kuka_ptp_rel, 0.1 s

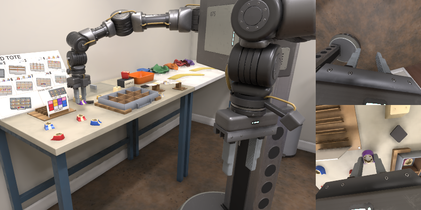R joints 90 30 -121 53 -64 18 -17, 637 -412 56, 1 0 -100, -73 -68 0, 31. L joints 112 73 -119 133 -80 0 58, 350 434 152, 0 0 -100, 100 -1 0, 46. Torso joints 755. Base. Camera 646 765 425, -32 -89 -33, -94 33 1

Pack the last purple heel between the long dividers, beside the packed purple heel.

R: PTP_REL {A1 2.66, A2 2.91, A3 -0.52, A4 6.24, A5 -0.37, A6 -1.18, A7 2.44}
R: GRIP(25.5)
L: PTP_REL {A1 0.20, A2 0.00, A3 0.11, A4 0.11, A5 -0.19, A6 0.22, A7 0.13}
SET_torso({t1 -1.3})
